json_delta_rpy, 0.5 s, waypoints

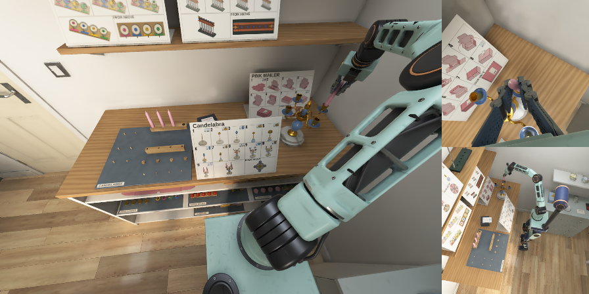R 558 -488 327, 37 -30 -88, -68 -74 -3, 15. Base. Head -7 53. Camera -6 126 716, 60 -7 -80, -12 -99 0

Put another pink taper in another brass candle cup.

{"arm": {"position": {"x": -0.5, "y": 0.0, "z": -0.9}, "rotation": {"roll": -0.1, "pitch": 0.4, "yaw": 0.6}, "grip": 0.23}, "base": {"forward": 0.0, "left": 0.3, "turn_left": 0.0}}
